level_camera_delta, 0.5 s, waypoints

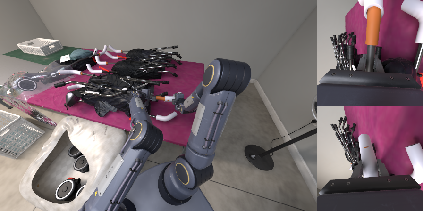R 123 559 580, -15 50 85, 1 86 -51, 39. L -52 556 601, 40 57 72, -15 81 -56, 19. Camera 1507, 0 74 67, 100 0 0

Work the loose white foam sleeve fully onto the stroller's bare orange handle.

R502498500499499500484 L501503513502499501491
